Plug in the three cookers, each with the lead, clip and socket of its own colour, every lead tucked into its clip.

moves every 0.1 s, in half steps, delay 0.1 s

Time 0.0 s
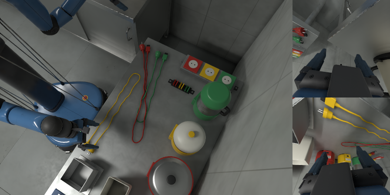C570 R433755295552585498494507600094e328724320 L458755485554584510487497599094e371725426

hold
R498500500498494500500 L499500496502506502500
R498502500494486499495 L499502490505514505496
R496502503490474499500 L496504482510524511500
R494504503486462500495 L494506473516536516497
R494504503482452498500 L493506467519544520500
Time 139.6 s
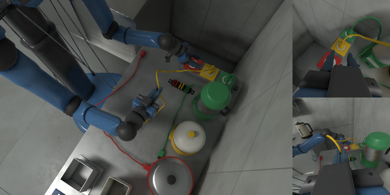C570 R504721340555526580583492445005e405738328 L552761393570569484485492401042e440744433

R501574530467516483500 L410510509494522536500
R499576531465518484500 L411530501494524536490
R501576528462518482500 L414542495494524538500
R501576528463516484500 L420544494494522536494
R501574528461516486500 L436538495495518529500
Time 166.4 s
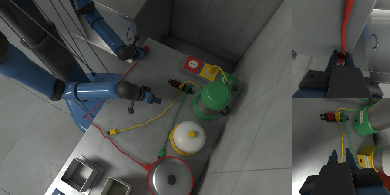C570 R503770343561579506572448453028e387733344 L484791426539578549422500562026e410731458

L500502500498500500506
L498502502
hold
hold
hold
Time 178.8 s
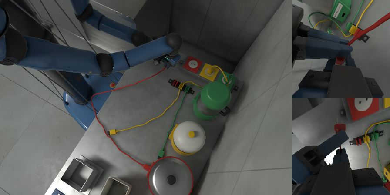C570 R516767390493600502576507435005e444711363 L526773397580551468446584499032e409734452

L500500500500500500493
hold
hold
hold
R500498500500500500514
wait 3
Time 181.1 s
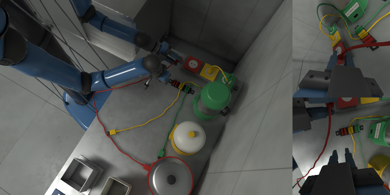C570 R510763365528596509584481449025e420728350 L532770397583549473444577469027e412734450

R487504457501492482500 L538482503457462511500
R492502473501494488500 L538484503457462513500
L538484505459464513500
L538488505459464511500
L536498505459464511500
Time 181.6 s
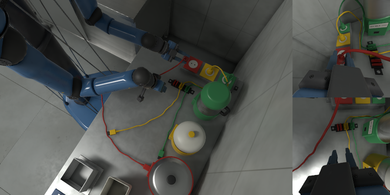C570 R508764356539591513584471453028e408732345 L544765398585550484459546422027e423734444

L534506505461466511500
L532508502461466511500
L532508502463468511500
L528510502467470509500
L522508502473476508500
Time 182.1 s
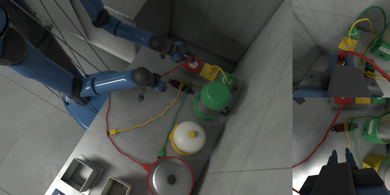C570 R508764356538591513584471453028e409732345 L553768399584554493484512402027e433733440

L516504501481482507500
L510502503488490503500
hold
hold
hold
hold
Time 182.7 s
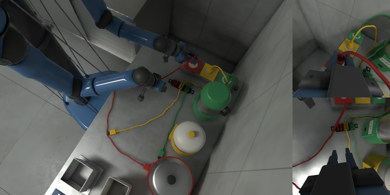C570 R508764357538591513584471453028e409732345 L556769400583555494492502400027e435732439

hold
L498500498
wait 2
L500500500
hold
L500500500500500500490
L500506502498506502500
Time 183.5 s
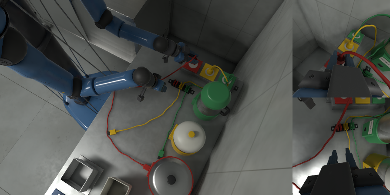C570 R508764357538591513584471453028e409732345 L555769399583555494492502400027e435732439

L500514502498510502500
L498518502498508502500
L498520502
L500522500
L500526500
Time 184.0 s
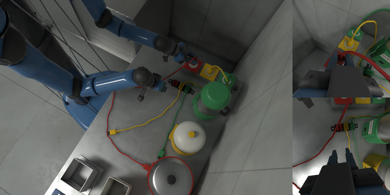C570 R508764357538591513584471453028e409732345 L555773400582556489487500401026e435732439

L496536500502500506500
L496546502503500510500
L496552502503502512500
L494560502501502514500
L496556502501500514500
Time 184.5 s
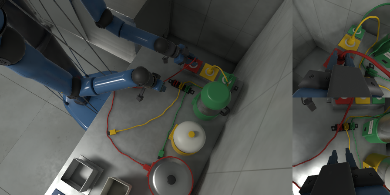C570 R507763357539591513584471453028e409732345 L555776400582556490487501401026e436731439

hold
hold
R510504497 L496538502501500510500
L498520502501500508500
L498502502500500504500
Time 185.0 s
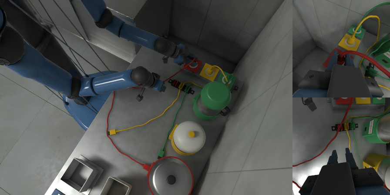C570 R507764357539591513584471453028e408732345 L555776400582556490487501401026e436732439

L500488500498500500500
L500484500
hold
hold
hold
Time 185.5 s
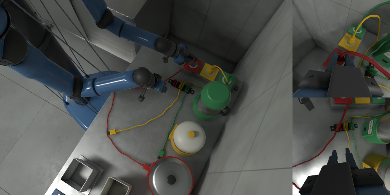C570 R509764356538591513584472453028e409732345 L555776400581558490487501401026e435732439

L498484500500500496516
hold
hold
hold
hold
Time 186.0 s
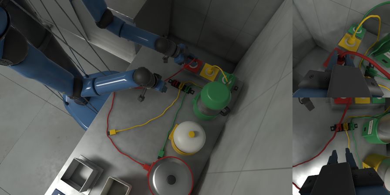C570 R508764356538591513584472453028e409732345 L556774400582556489487500401039e436732439

hold
R498502500 L496504500
R474510500500496502500 L480490502
R444516500500490506500 L456474505
R410524499497484510500 L432472501502502506500
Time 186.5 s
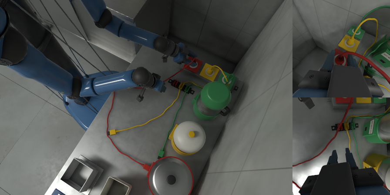C570 R506765356538592513584472454028e406732345 L554773400582556490487501401042e433732440

R386528499497480512500 L416478492503504514497
R378532497499478514500 L402498476506508525500
R380532495499478516497 L390518463507512535500
R382534495497478518500 L387528459507512539500
R380534495496478520500 L385528459509514541500
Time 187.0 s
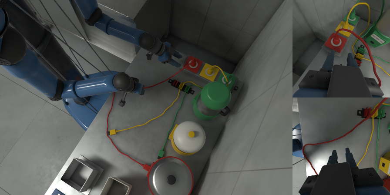C570 R477772355524595517594481471028e385734344 L530770396570570488481502402042e421734445

R380532495496478520500 L383526461509516541497
R384528493496478520500 L381524461507516541500
R404522493495482516500 L379522463507514541497
R434516495495488512500 L379520463509516541500
R466510497 L378520464511516543497
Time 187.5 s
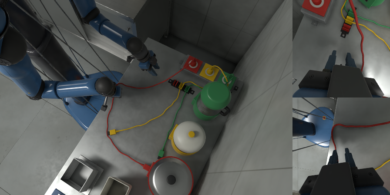C570 R446780353505599516600497491025e364731345 L498777385539591486468499405033e417734447

L380518467511516543500
L384516467509516543497
L392512470509516541500
L415508477507512533500
L443504486504508522500
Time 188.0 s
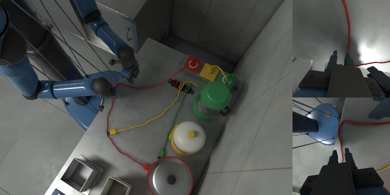C570 R442782353501599515600500493025e361731344 L464781375498600492455492411027e419734444

L471502492503504512500
hold
L500500500500500502500
hold
R500502500 L500504500
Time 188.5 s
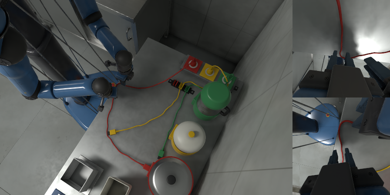C570 R442782353501599515600500493025e361731344 L458781374490599494453490412027e420734443

R500518498498502502500 L496518498
R500534498494506502500 L494534496
R502540498492508499500 L494540494
R502538498494506500500 L494536494
R500530500 L496530496
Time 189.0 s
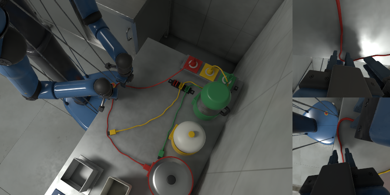C570 R442789353501599511599500489025e361731343 L457789373489599494453490412027e420734443

R500522502 L496524500
R500512502 L498512500
R500504500
L500502500
R500502500500500500497 L500502500500500500497
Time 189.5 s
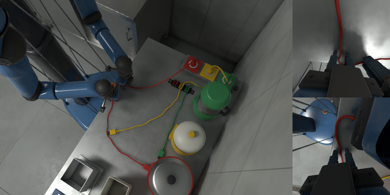C570 R442793353502599510599500489025e361731343 L457793372490599494453490412027e420734443

R500502500500500500496
hold
L500502500500500502497
hold
R502502500500500500497 L500502500500500500497
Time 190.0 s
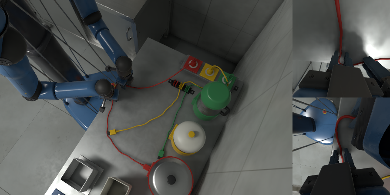C570 R442793353501599510599500489021e361731343 L457793372490599494454490412021e420734443

hold
R502502500500500500497 L500502500500500500497
hold
R500502500502500500497 L500500500500500502497
hold
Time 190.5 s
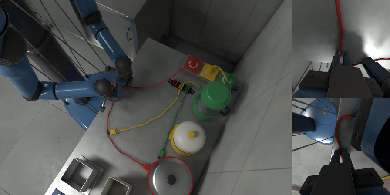C570 R442793353501600510599500488013e361731343 L457793372490599494453490412012e420734443

R500502500500500500497 L500500500500500500497
hold
R500502500500500500497 L500500498500500500497
hold
hold
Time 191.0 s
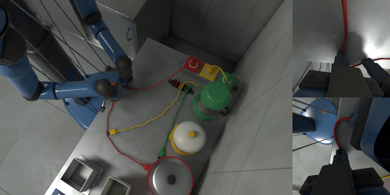C570 R442793353501599510599500488006e361731343 L457793372490599494453490412005e420734443

L500500500
hold
L500500500500500500508
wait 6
R518476499500504498500 L520474502498490502500
R538452501500506496500 L538452503496482502500
R546458504498506494500 L544460503496480502500
R548478504498506494500 L546480504496480502500
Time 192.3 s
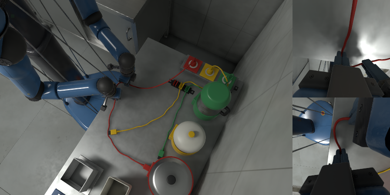C570 R447787353504599510599498486006e364732343 L462787373489599491461488409006e420734442

R556490504498508494500 L556490504496476502500
R566494503498510494500 L566494505494472502500
R574496502499512492500 L572496508494468502500
R576498502497512490500 L578498508494466502500
R576498504497510490500 L580500508494466502500
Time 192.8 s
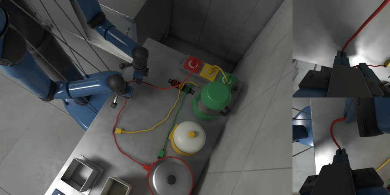C570 R464784354511599507597491477006e377734344 L479784375490598484486483402006e426733439

R576498502499510490500 L578500508492466501500
R576500500499512490500 L577498510492466501500
R574500500497512492500 L577498512494466502500
R574498502497512492500 L579498510494466502500
R574498502497512490500 L579500510494466502500
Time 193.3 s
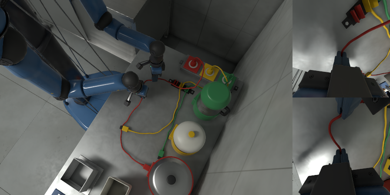C570 R485784354520598503593482467006e393734345 L501784378495597475518476405006e435731435

R574500500499512490500 L579500512494466502500
R574500500499512490500 L577500512492466501500
R570500497497510490500 L575500512492466501500
R564502499497510492500 L571500512494468502500
R552504498498508494500 L557500510496476502500
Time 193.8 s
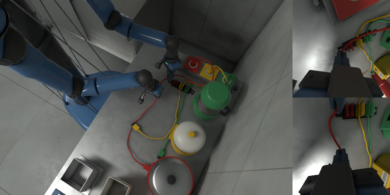C570 R505785354528596498587474458005e408732347 L522785381502595468547471417006e447728433

R540504497498506494500 L546500508496482502500
R534504497498506494500 L540502507498482500500
R532504498498506496500 L534502507498484500500
R518502499 L522500506498490500500
R506500498500500498500
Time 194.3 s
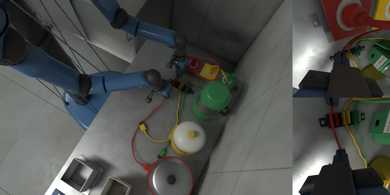C570 R517786354532595495583469453005e418729348 L534785383506594465562469427006e456724432

hold
hold
R498508496 L502508500500498500500
R500516494 L506518498
R500520494 L506520498502498498500
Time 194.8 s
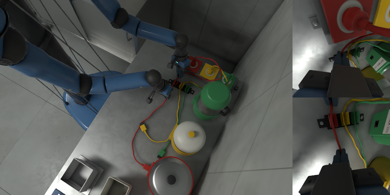C570 R517787354533594496583469453005e418729348 L534787383506593465563469428006e457723432

R498518496 L504520500
R496518498 L500520502
R496516498 L500516502500500500500
L500510502
hold
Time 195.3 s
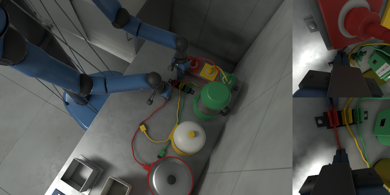C570 R517792353533594496583469453005e419729348 L535792382507594465563469429006e458723432

hold
hold
hold
R496502498500500502514
hold
hold
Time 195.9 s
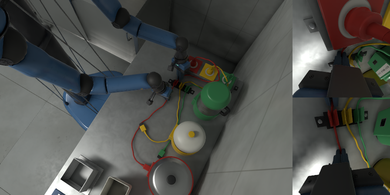C570 R518792353533594496583469453012e419728348 L535792382507594465563469429006e458723432

hold
hold
hold
R492496499 L500500500502504498500
R492478499 L502500500504514496500
R488456495500500500500 L504500498504524494500
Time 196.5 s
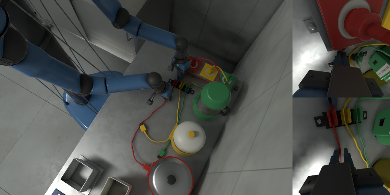C570 R517791353533594496583469453019e419729348 L535792383507594466562469428006e458723431

R473446488 L506502498507532492500
R457442483 L508502499507532490500
R450436478 L506500498507526492500
R452440478 L504500498504516496515
R461452481 L502500500502508498500
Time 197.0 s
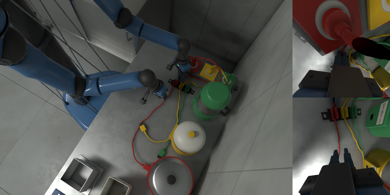C570 R507775349533594496583469453019e408732346 L537792382505595470538471412006e462720429

R475468488
hold
L498494504
L500478502
L502470496502504498500
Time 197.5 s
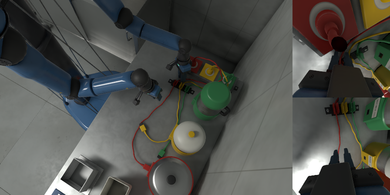C570 R503769346533594496583469453019e406732345 L537791382505595471536471411021e462720429

R498498500 L498476494504514494500
L491482489507524492506
L485488489511532489500
R500500500 L483488487515542483511
L481488484517552481500
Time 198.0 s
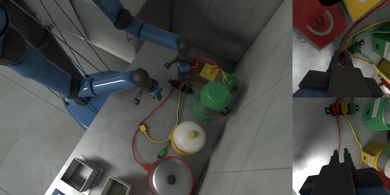C570 R503769346533594496583469453019e406732345 L536786380506597475519474405021e460721428

L479488482517556481517
L479488482517556481500
L483488485517550481503
L485490487515540485500
L489492491511530489500
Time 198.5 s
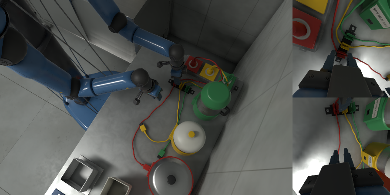C570 R503769346533594496583469453019e406732345 L530782375515598488464494407041e453723425

L492494493507522492500
L496496496504512496500
L498498498502504498500
hold
hold
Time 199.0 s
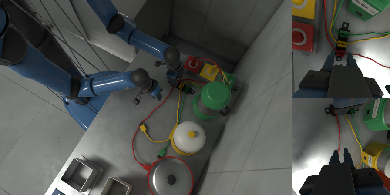C570 R503769346533594496583469453019e406732345 L529781374518598490451501413041e452724424

R500496472498502500503 L496494502496508496500
R502492442494504502506 L490488501491518491500
R503486412492506503500 L480482502487528487500
R502484392490508505509 L470476502483536483497
R501486382490508505500 L458474499482544479500
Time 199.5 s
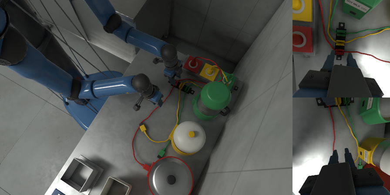C570 R504767332531595490582469452028e409732342 L526778374523595480437499422041e443729431

R501488382490506505504 L450472496480548474500
R501492382489506507500 L442472494480550472500
R503496382491508509500 L437472489480550472500
R503508384493508510500 L431474487478550472497
R505518390493506512500 L427474486478550472500
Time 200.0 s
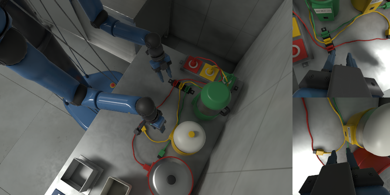C570 R504765302524595481581470449032e416729336 L512771373529584454411506454038e428733441

R505524414495504510500 L423474484480548470497
R504524444497502508500 L423474484480546470500
R502516474498502504500 L427478486480542472500
R500504494 L437480489482536475500
L453486490487528481500
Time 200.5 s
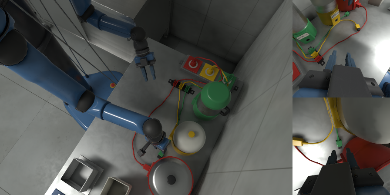C570 R505771282516596478581475447032e424725328 L492764368524565428404527493032e410734452

L470490494491518487500
L486496495494510494500
L496500498
hold
hold
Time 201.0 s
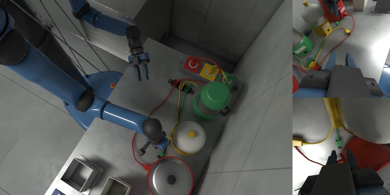C570 R505771282516596477581474447032e424725328 L485762367518557420407537505032e405733455

hold
R498510500e500510500 L500510502e500510500
R500526500e500526500 L500526500e500526500
R500538500e500538500 L500536500e500538500
R502536500e502540500 L500536500e500540500
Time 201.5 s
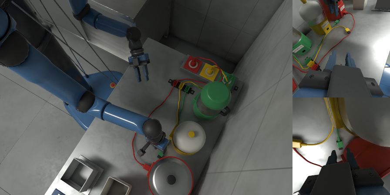C570 R505775282516596477581474447032e424727328 L484766367518557420407537505032e405736455

R500526500e500530500 L500528500e500530500
R500510500e500514500 Le500514500
hold
hold
hold
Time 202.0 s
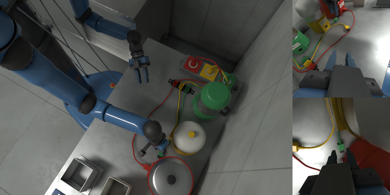C570 R506779282516596477581474447032e424734328 L484770367518557420407537505032e405742455

hold
R502520496502502502503
R505538492502502504500
R505542490502502504500
R505538492
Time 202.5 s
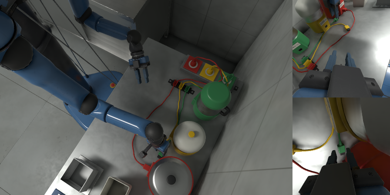C570 R506786281513597478581477446032e426732327 L485771367518557420407537505032e405742455

R504532494
R502526494500500500500
R500516496
hold
hold
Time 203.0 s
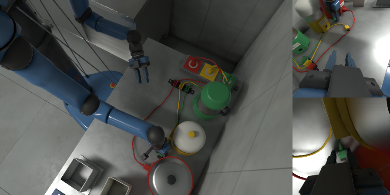C570 R507791280513597478581477446035e427732326 L484771367518557420407537505032e405742455

R500502500500500500493
hold
hold
hold
hold
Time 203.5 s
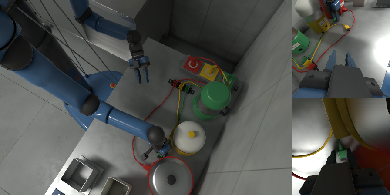C570 R507791280513597479581477446029e427732326 L484771367518557420407537505032e405742455

R500502500500500500493
hold
hold
R498502502
R489500513500504500493
